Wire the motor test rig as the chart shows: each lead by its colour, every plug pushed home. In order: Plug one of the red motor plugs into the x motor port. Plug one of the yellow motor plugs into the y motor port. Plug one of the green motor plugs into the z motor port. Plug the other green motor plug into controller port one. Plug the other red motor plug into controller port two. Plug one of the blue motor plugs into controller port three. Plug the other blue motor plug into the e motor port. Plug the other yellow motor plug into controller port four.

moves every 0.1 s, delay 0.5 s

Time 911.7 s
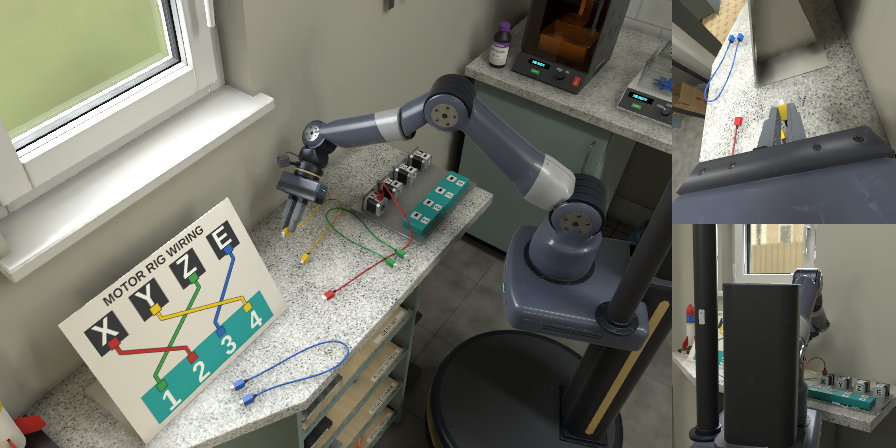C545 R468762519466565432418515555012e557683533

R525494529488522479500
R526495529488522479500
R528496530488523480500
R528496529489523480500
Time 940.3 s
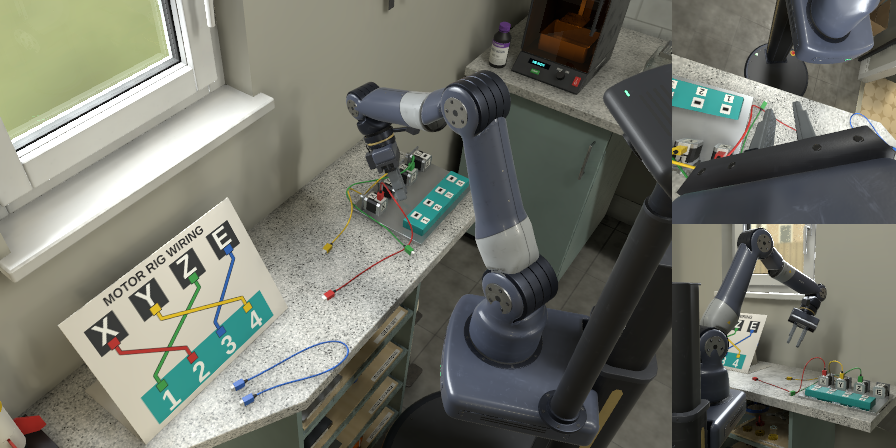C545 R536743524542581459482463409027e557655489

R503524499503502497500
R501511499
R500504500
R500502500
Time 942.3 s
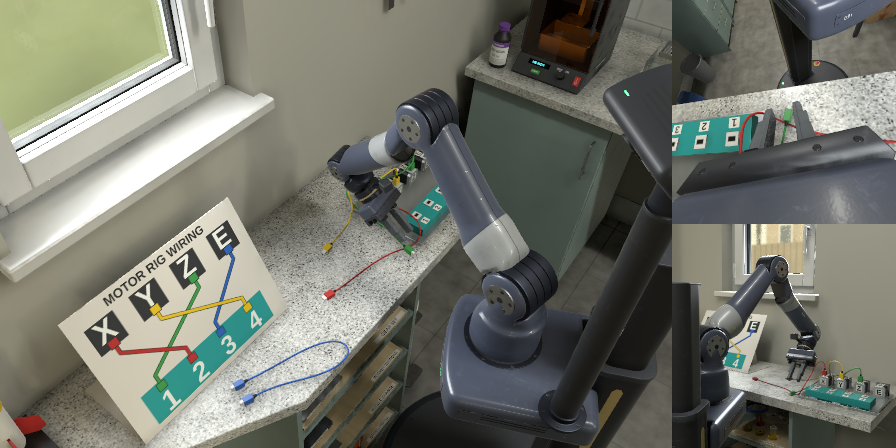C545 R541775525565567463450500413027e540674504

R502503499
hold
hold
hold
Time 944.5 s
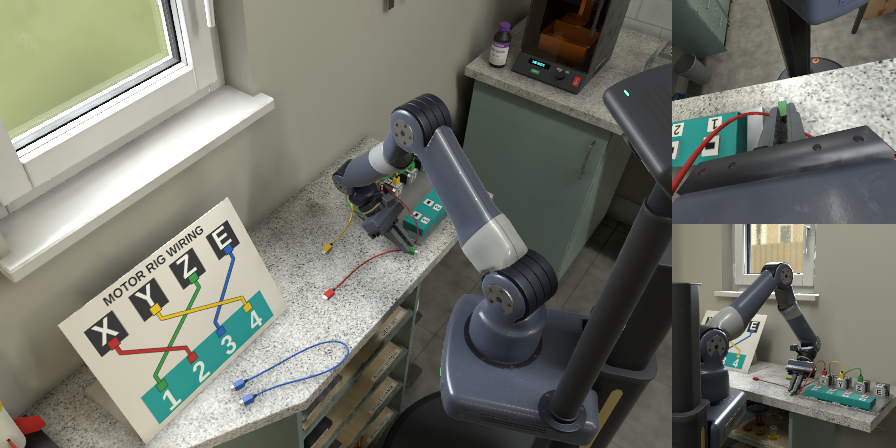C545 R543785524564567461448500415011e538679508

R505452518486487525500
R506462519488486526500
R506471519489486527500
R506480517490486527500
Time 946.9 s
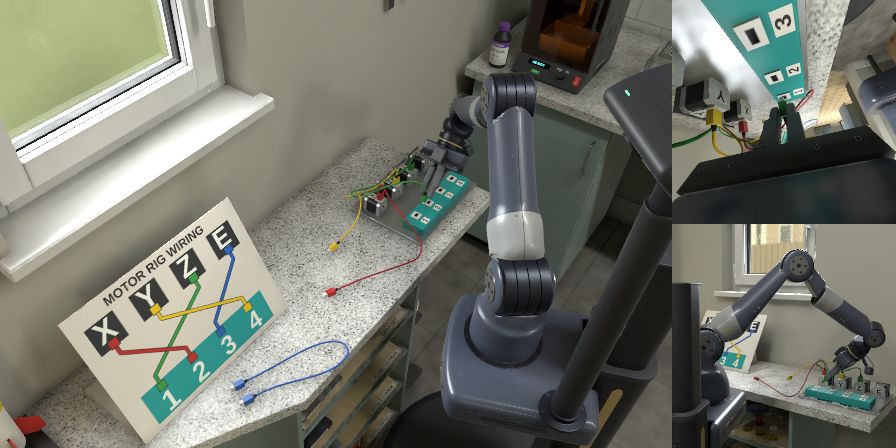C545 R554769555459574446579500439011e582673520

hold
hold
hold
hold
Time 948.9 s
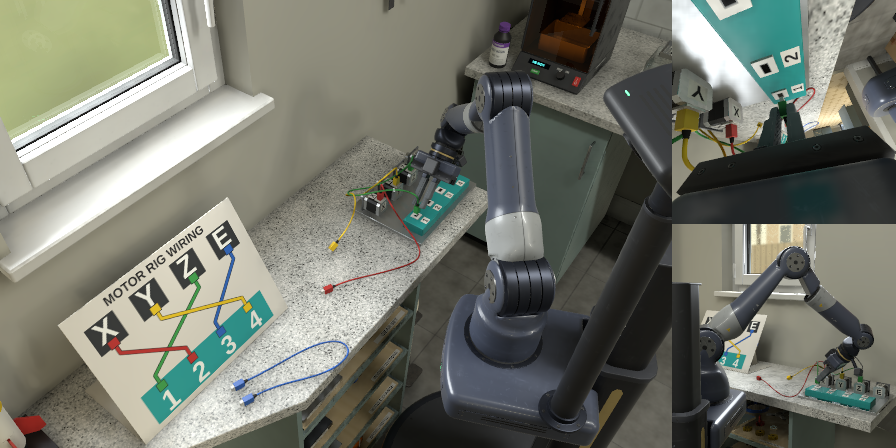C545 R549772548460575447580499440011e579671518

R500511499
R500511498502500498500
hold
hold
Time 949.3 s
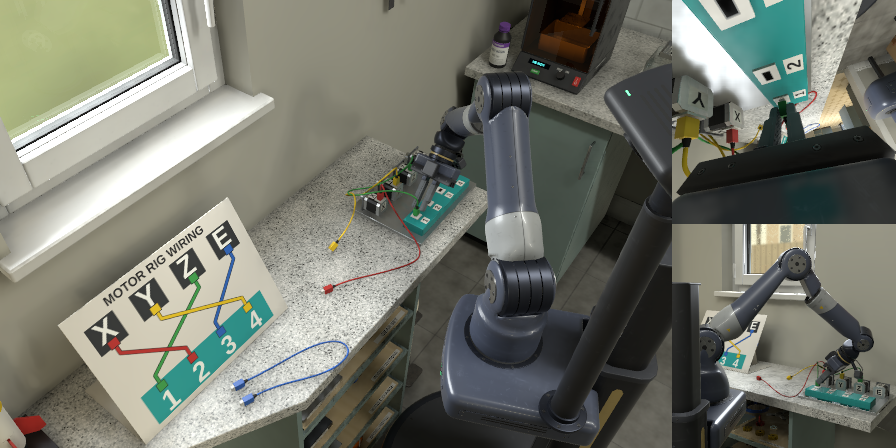C545 R549775548460575447580500440011e578672519

R499510498503500497500
R499510498505500496500
hold
hold
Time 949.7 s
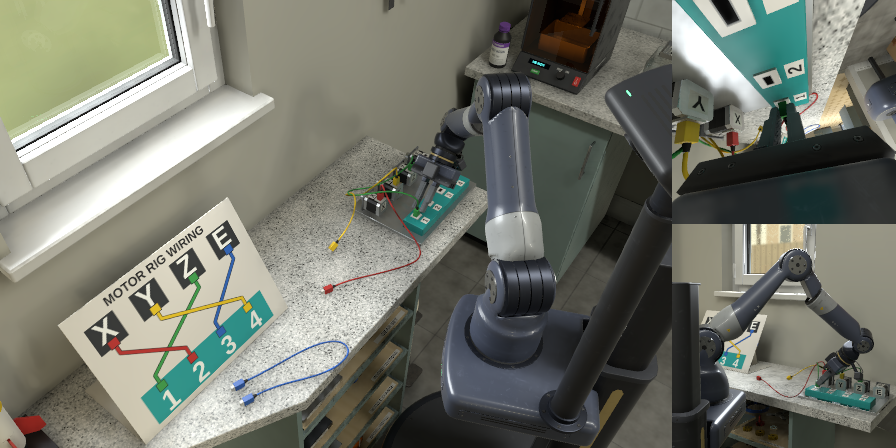C545 R549775548460575447580500439011e578672519

hold
R500505499501500499517
R500502499
R500500499501500500500
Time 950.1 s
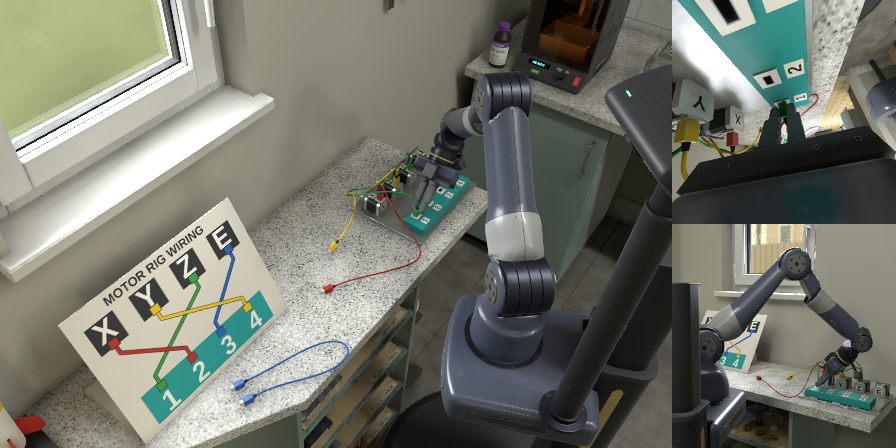C545 R549776548461577449579500439011e578671518

hold
R501497500500500500500
hold
R501496501
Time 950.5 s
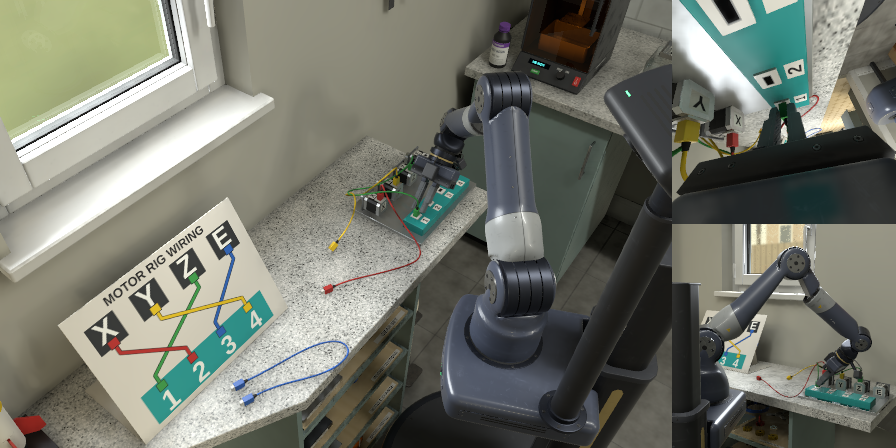C545 R549776548462578450579500439017e578671518

R502494503
R506486508
R511476514
R516464521
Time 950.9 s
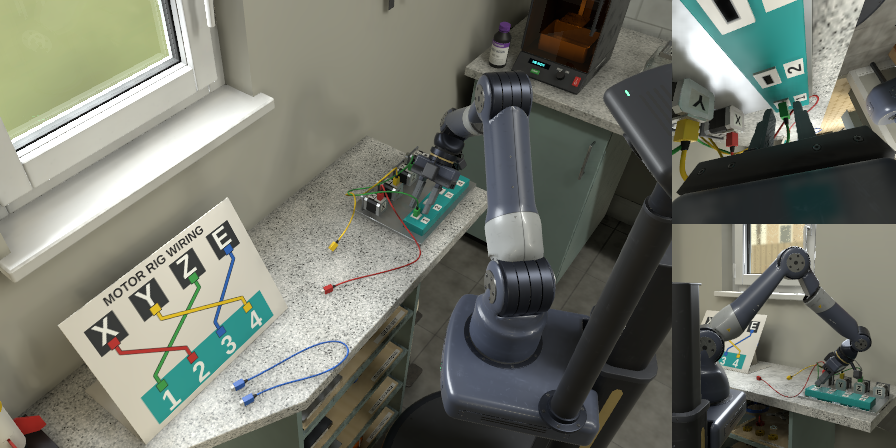C545 R549775548461578450579500439028e578671518

R519455525501499501500
R513453520503495504500
R503456511506490508500
R489468496510484512500
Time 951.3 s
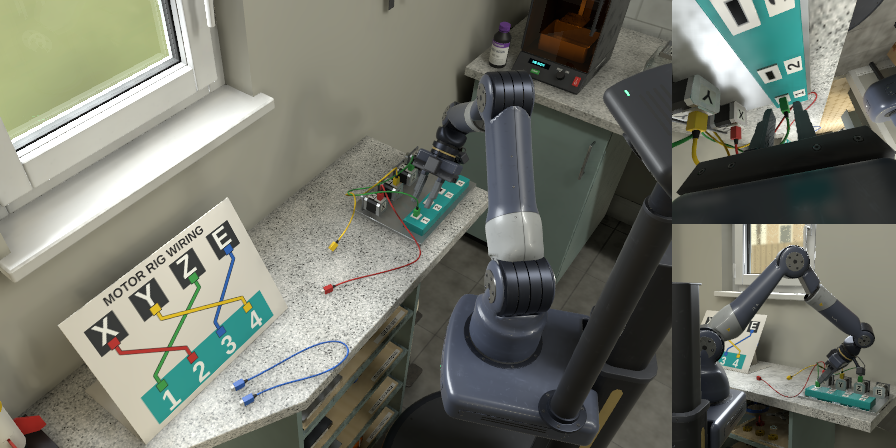C545 R551771551462578450580500439028e579670517

R478480485514479516500
R471489478515477517500
R469493476516477517500
R468495474516478518500
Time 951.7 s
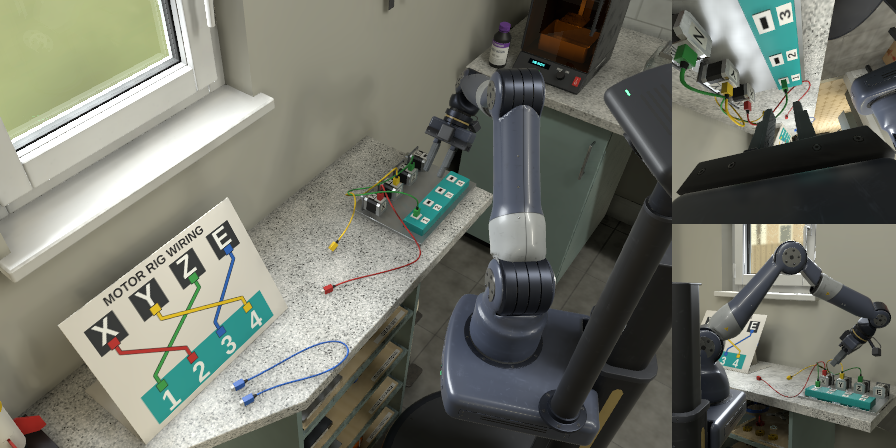C545 R557752560461578451582506443028e583667515

R469496473516478518500
R469498471516478517500
R469499471516478517500
R468499470516478517500
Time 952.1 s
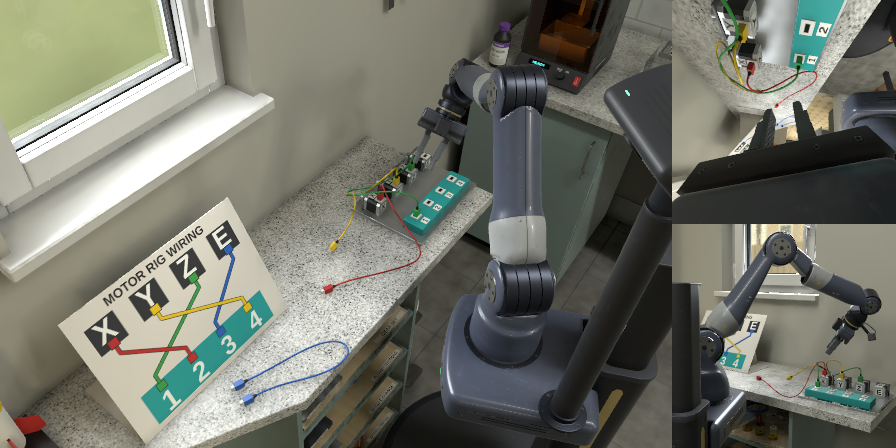C545 R548744554457578454590535475028e581661507

R468499469517478517500
R469500468517479517500
R470501467517479518500
R471501468517479517500
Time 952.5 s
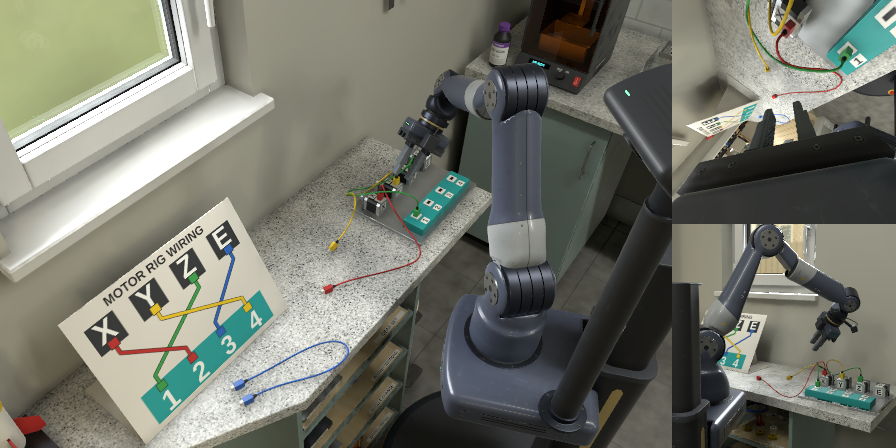C545 R534743542451577458580559515028e577655497

R471502468518479517500
R473504468518479517500
R474505467518479516500
R476507468518480516500
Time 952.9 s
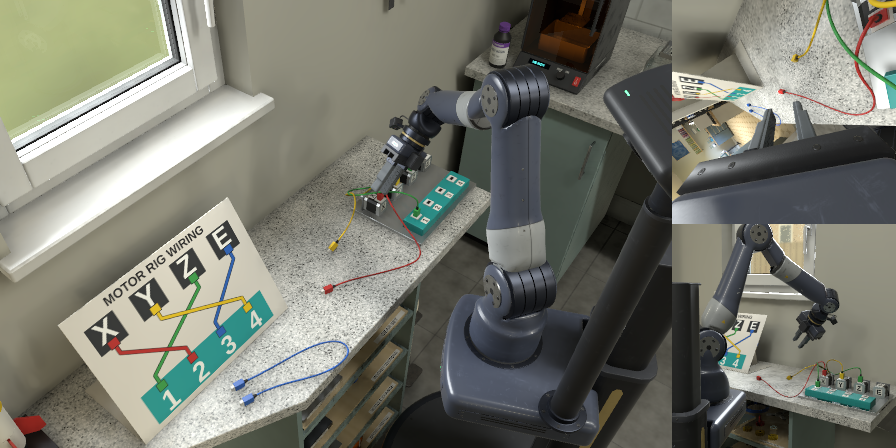C545 R520743528445574461551567554028e574650488

R477511469519479516500
R480516471520479516500
R483522472520479515500
R488531476520481514500
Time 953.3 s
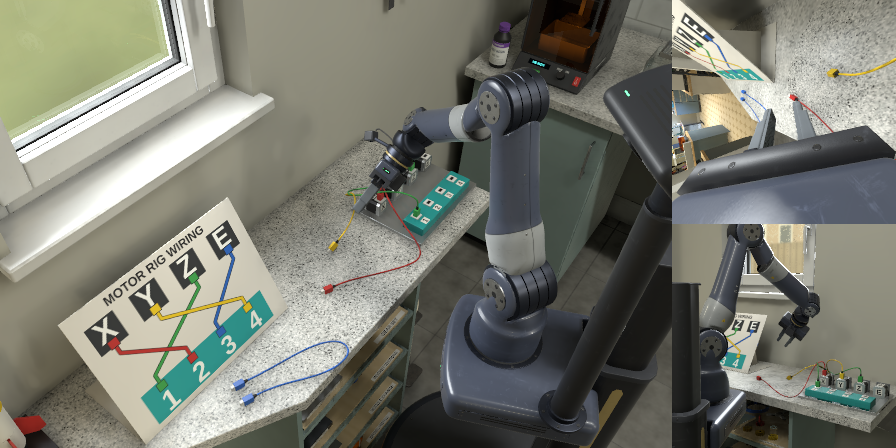C545 R507745514439569462513557581028e571648481

R492540481519482513500
R497539488514487509500
R501531495508492504500
R502520498
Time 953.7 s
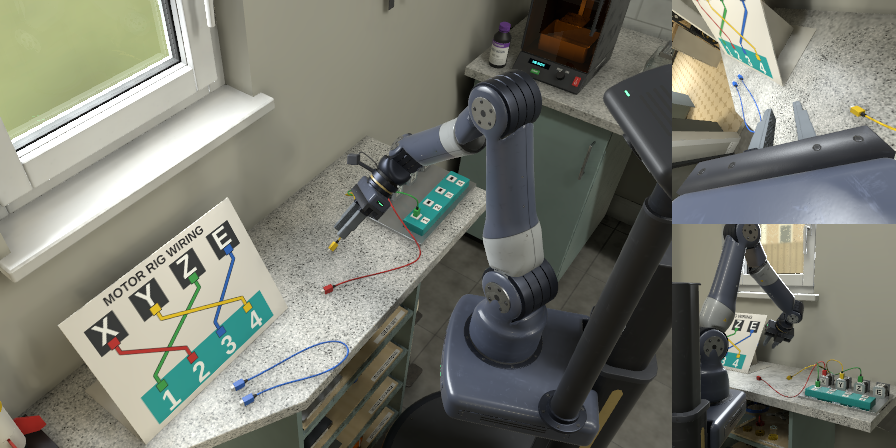C545 R497751501435565462475529592028e567648479

R501510500
hold
R501501500
hold
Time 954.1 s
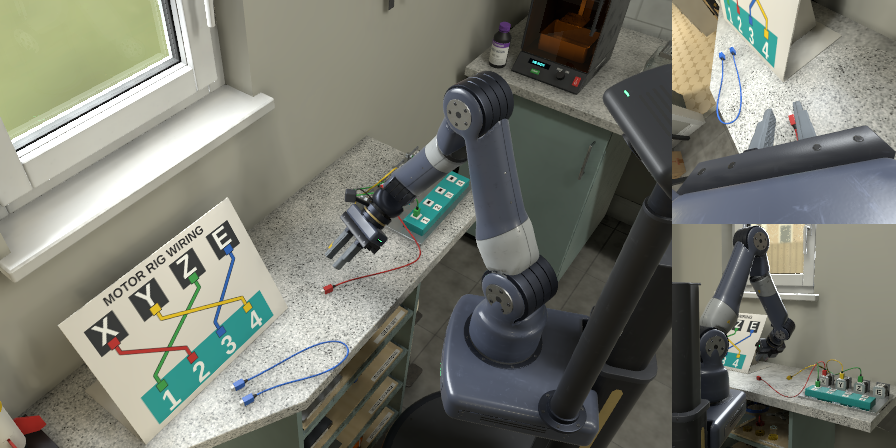C545 R494767494433564462452502588028e558653485

R500500500
hold
hold
hold
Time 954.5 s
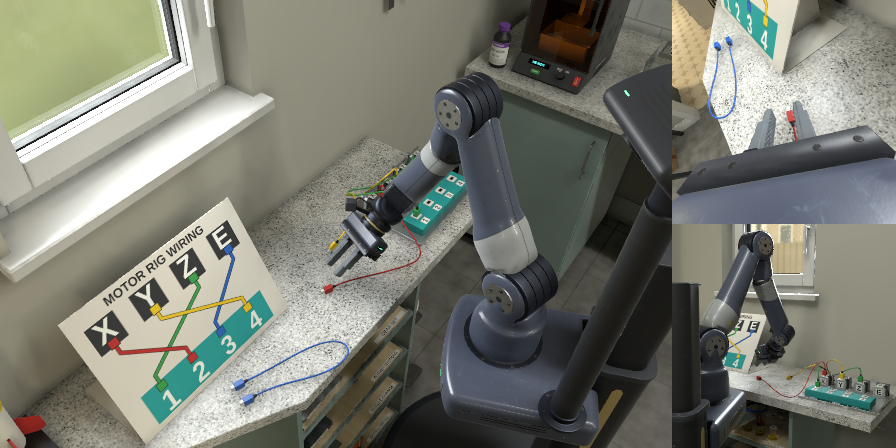C545 R494771494433564462451500587028e555656489

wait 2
R500504500
R500509499
R499517499500499500500
R498522498500498501500
R497523498
R497521498500499500500
R497517498
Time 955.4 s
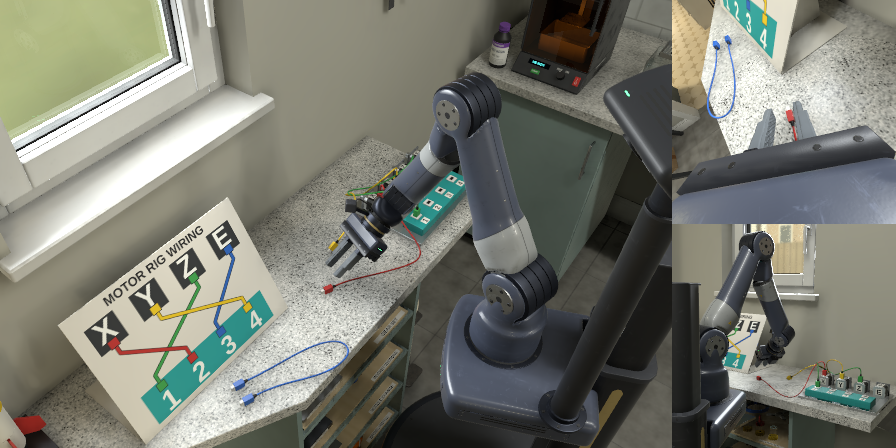C545 R494772494433564462451500587028e554657490

R498512499
R499507499
R500503499
hold
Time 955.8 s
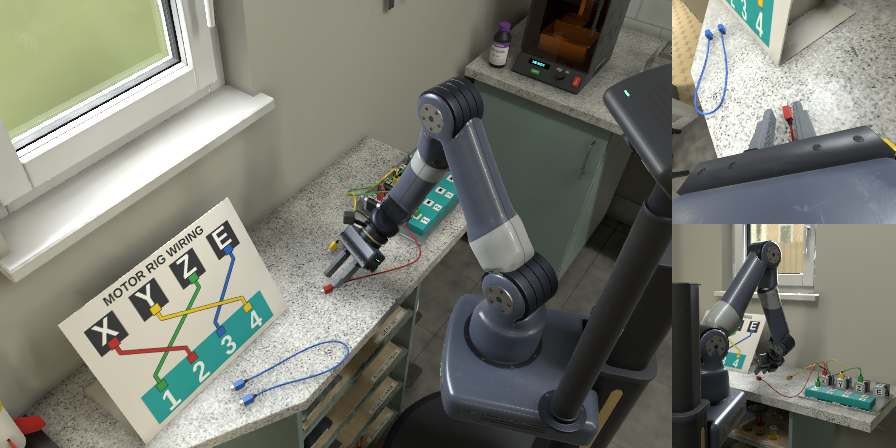C545 R493781493434564461449500586028e549663496

hold
hold
hold
hold
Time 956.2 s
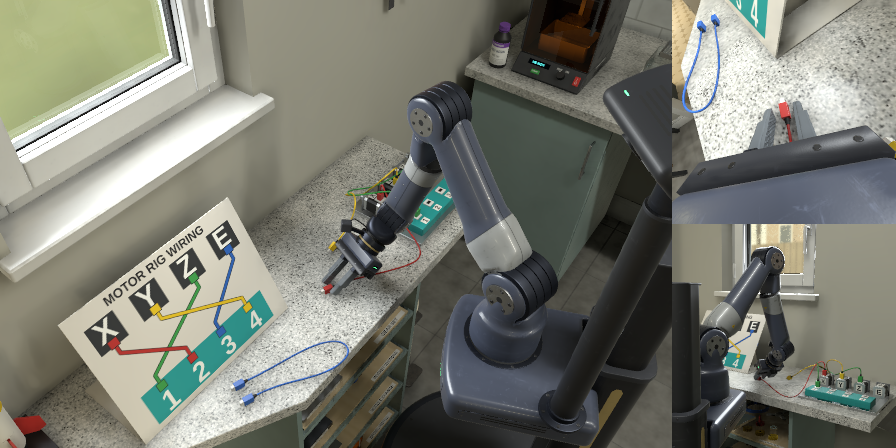C545 R492786493434564461449500586028e545667499

hold
hold
R500500500500500500472
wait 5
R501497500
R501492500
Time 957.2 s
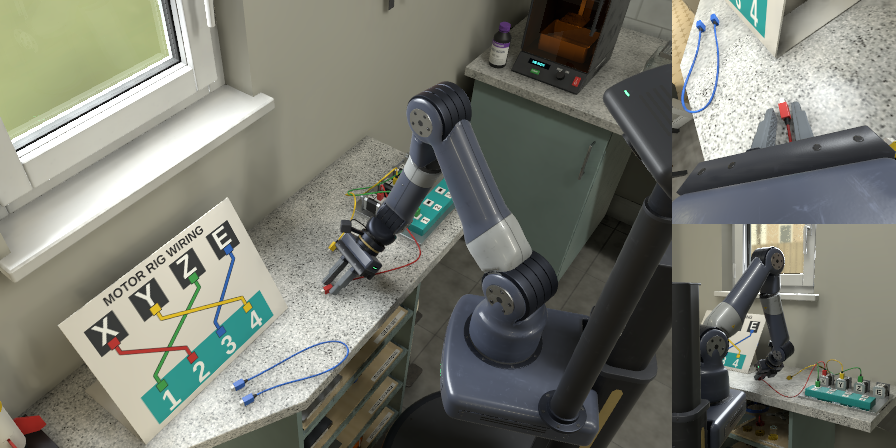C545 R492786493434564461449500586019e545667499

R499482498
R497470495499500499500
R495457491496502497500
R493447488493505495500
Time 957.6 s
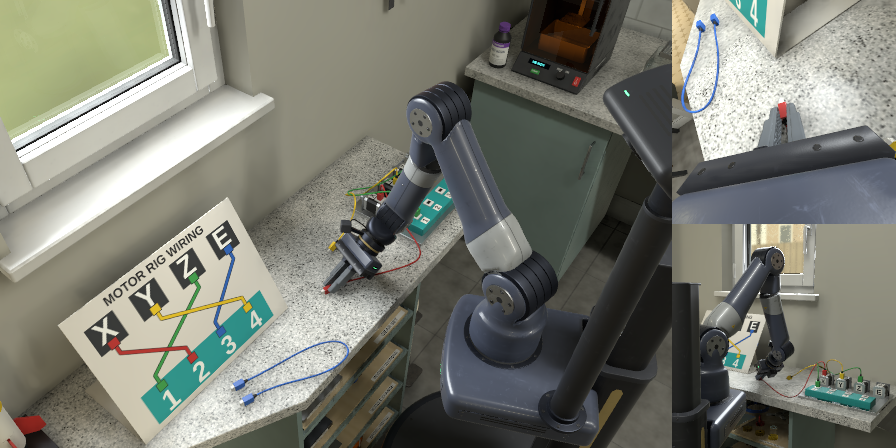C545 R492786493434564461449500586011e545667499

R499446492489509491500
R510450502484513487500
R521461512480516485500
R529472519479517484500
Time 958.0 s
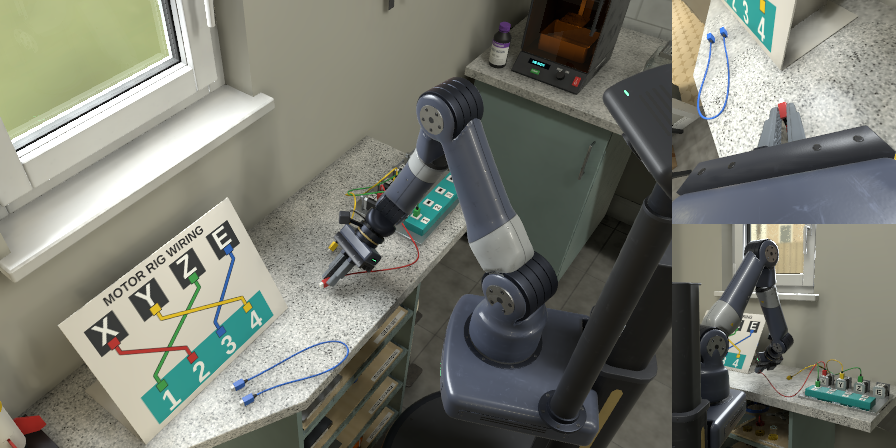C545 R491776492435564460449502586011e548662494

R534481524479517483500
R538487527479518482500
R541492529479519481500
R543495531480519481500
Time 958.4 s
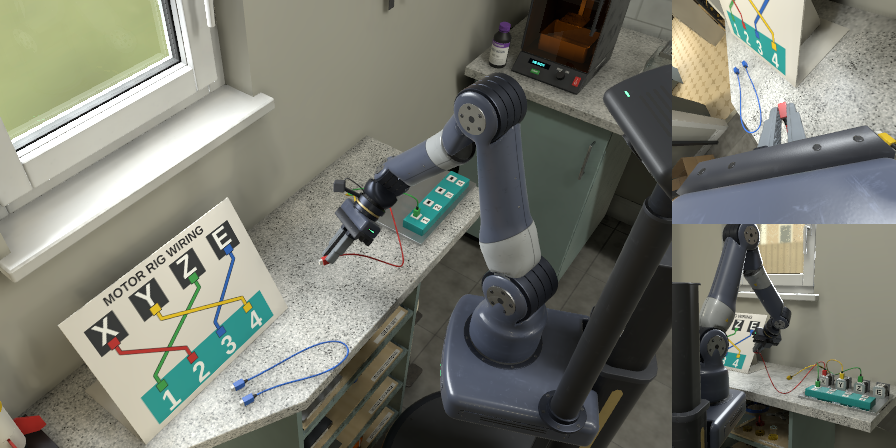C545 R492757489438567458462521590011e561649478

R544497531481519481500
R544499532482519481500
R546500533482519481500
R546500533482520480500
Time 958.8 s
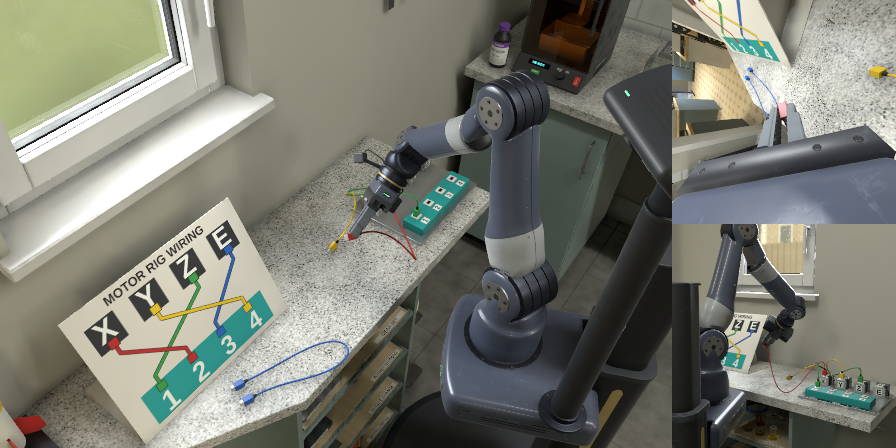C545 R506747499444568453494554584011e570647477

R544500533483520480500
R542500534484521480500
R538500534484521481500
R533500536485522481500
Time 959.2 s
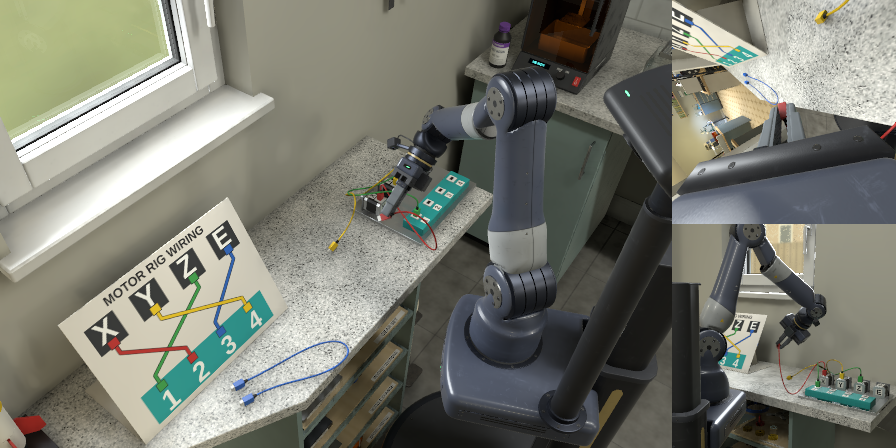C545 R527745514449569448538572558011e575648483

R526500538486522481500
R521501539486523480500
R517505540487523480500
R513512540488523480500
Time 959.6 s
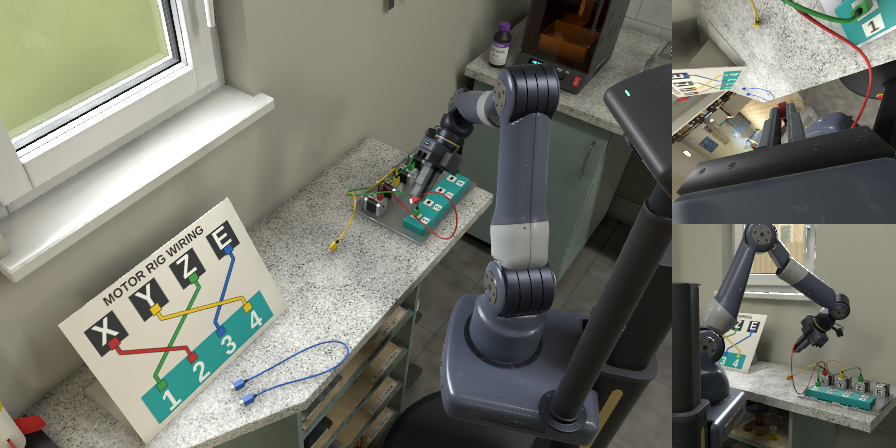C545 R544744526453570446568567528011e580652492

R510523538489523480500
R509535537490523480500
R507542532492520483500
R505543523494515487500
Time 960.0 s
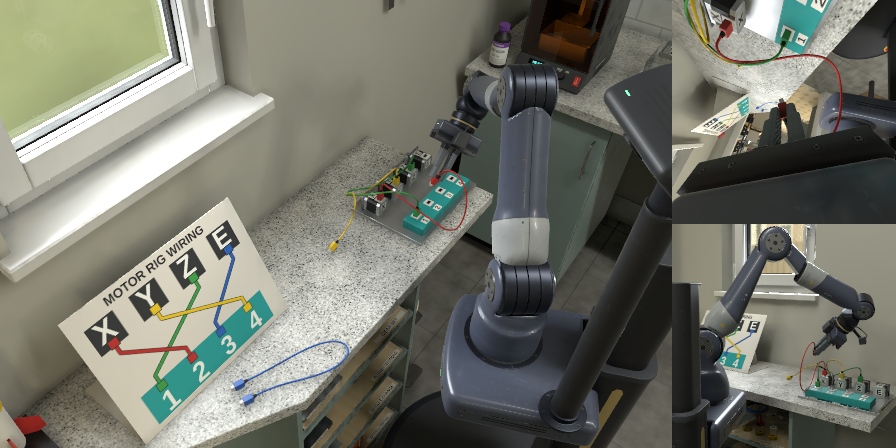C545 R557744545457572445589542484011e584658503

R502536513497510491500
R500520504
R500509500
R500504499
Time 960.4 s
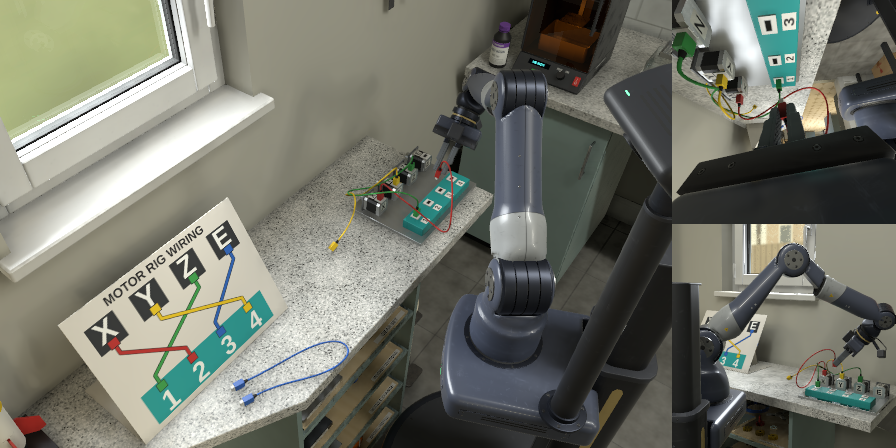C545 R561754560460575447587514453011e585669517

R500502499
hold
hold
hold
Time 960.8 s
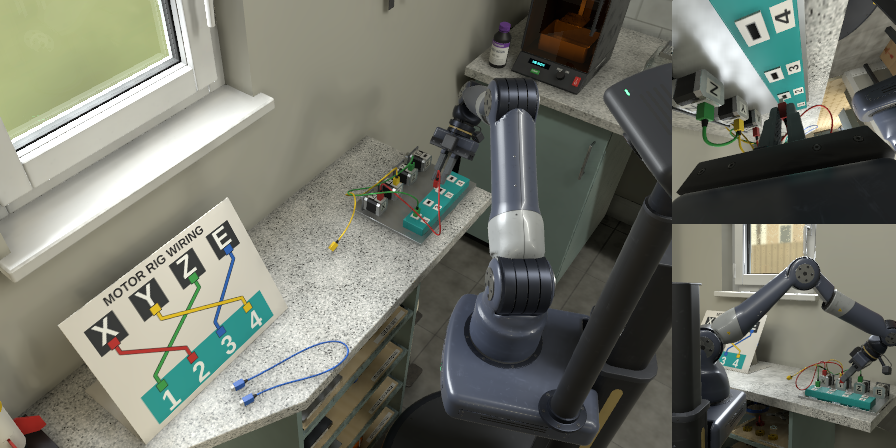C545 R563768567462577448580499440011e585679525

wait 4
R494501490
R488502482
R487504482
R491505487
R496506492500501501500
R499506497
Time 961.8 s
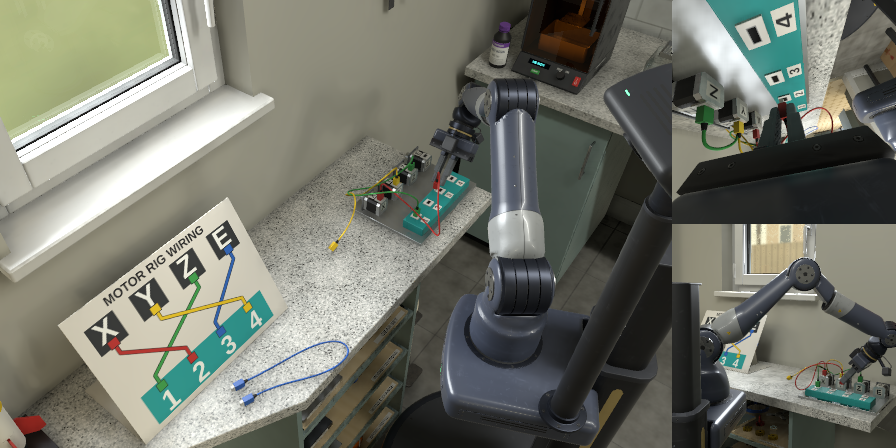C545 R563769567462577448580499440011e585679525

R500506499500500500500
R500507500
R500507499
R500509499501500499500
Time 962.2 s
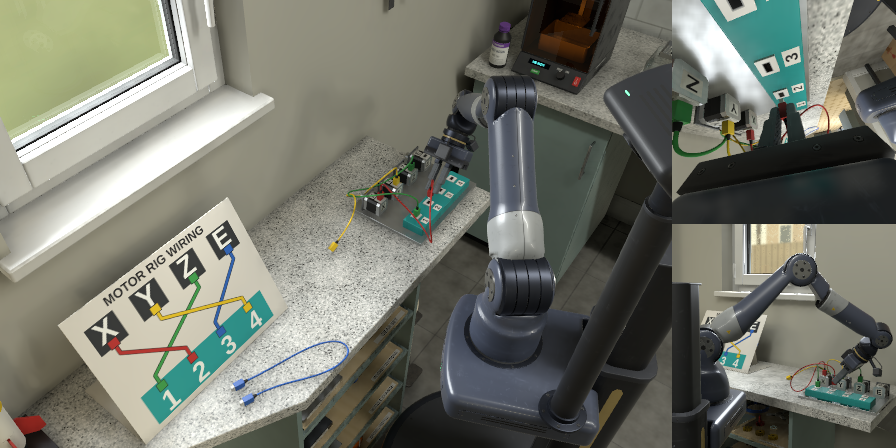C545 R558771560462577448580499440011e583676523

R500511499
R500513499502500498500
R500509499
hold
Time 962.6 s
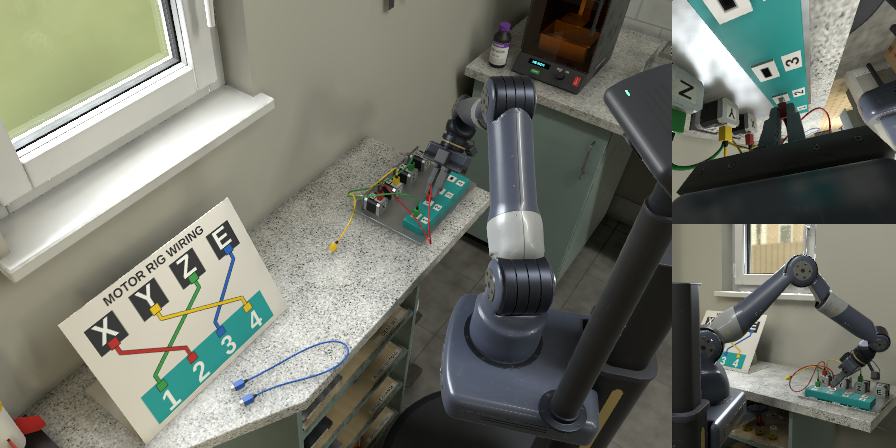C545 R558774560462577449580499440011e583677523

hold
hold
hold
hold
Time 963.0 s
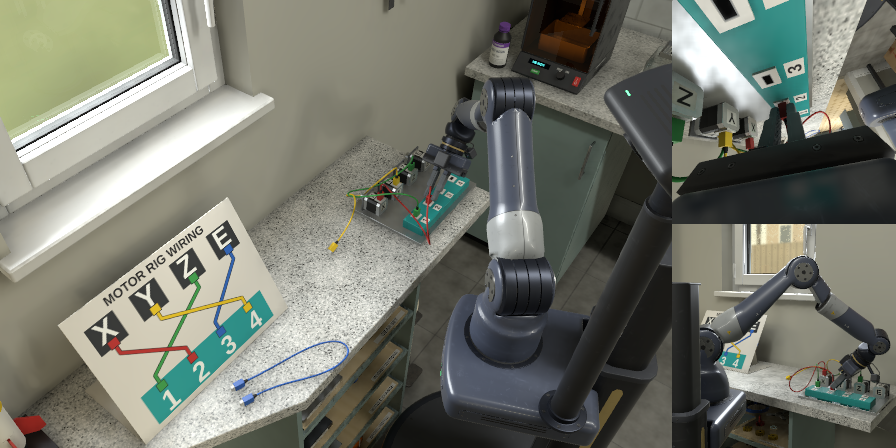C545 R558776560462577449580500440011e583678524

R500505499501500499517
R500502499500500500500
R500501499
R500497499
